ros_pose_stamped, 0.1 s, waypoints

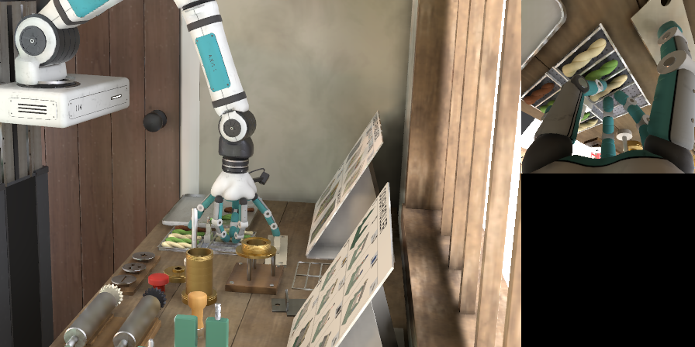R 522 -2 843, -3 -1 -100, 18 -98 0, 19, tips 0 -17 146, 97 -32 140, 11 15 147, -9 13 146, -98 -31 141. Base. Camera 1112 -1691 1423, -29 93 -24, 95 30 2
pose: {position: {x: 0.5216, y: -0.0024, z: 0.8435}, orientation: {x: 0.996, y: 0.092, z: -0.017, w: 0.004}}
gripper: {position: 0.0185}
thumb: {thumb_x: 0.0000, thumb_y: -0.0172, thumb_z: 0.1464}
index: {index_x: 0.0974, index_y: -0.0320, index_z: 0.1404}
middle: {middle_x: 0.0112, middle_y: 0.0146, middle_z: 0.1469}
ring: {ring_x: -0.0094, ring_y: 0.0131, ring_z: 0.1461}
little: {little_x: -0.0976, little_y: -0.0314, little_z: 0.1405}
base: {forward: 0.0000, left: 0.0000, turn_left: 0.000}

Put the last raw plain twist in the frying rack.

pose: {position: {x: 0.5216, y: -0.0024, z: 0.8475}, orientation: {x: 0.995, y: 0.098, z: -0.016, w: 0.005}}
gripper: {position: 0.0190}
thumb: {thumb_x: 0.0000, thumb_y: -0.0177, thumb_z: 0.1469}
index: {index_x: 0.0978, index_y: -0.0321, index_z: 0.1410}
middle: {middle_x: 0.0114, middle_y: 0.0147, middle_z: 0.1472}
ring: {ring_x: -0.0094, ring_y: 0.0129, ring_z: 0.1462}
little: {little_x: -0.0982, little_y: -0.0317, little_z: 0.1401}
